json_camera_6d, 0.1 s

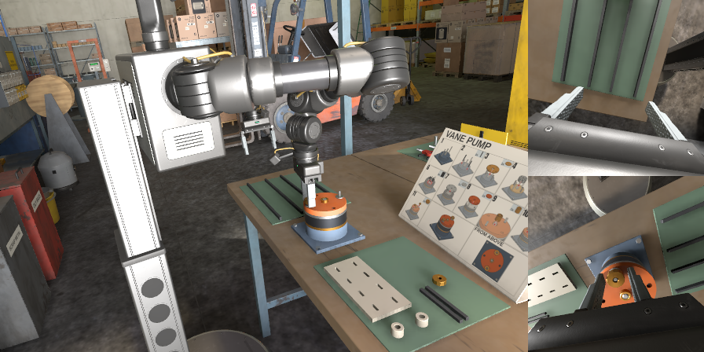R 129 67 1029, 11 92 37, -19 -35 92, 40. L -14 -111 1453, 20 97 14, -92 23 -30, 110. Base. Camera 575, -11 -92 -37
{"right": {"position": [0.129, 0.067, 1.029], "rotation": [-0.975, 0.173, -0.140, -0.193, -0.346, 0.918], "gripper": 0.040}, "left": {"position": [-0.014, -0.111, 1.453], "rotation": [0.325, 0.068, -0.943, -0.925, 0.231, -0.302], "gripper": 0.110}, "base": [0.000, 0.000, 0.000]}

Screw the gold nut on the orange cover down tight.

{"right": {"position": [0.130, 0.067, 1.028], "rotation": [-0.884, 0.258, -0.390, -0.455, -0.278, 0.846], "gripper": 0.040}, "left": {"position": [-0.014, -0.111, 1.453], "rotation": [0.325, 0.069, -0.943, -0.925, 0.231, -0.302], "gripper": 0.110}, "base": [0.000, 0.000, 0.000]}
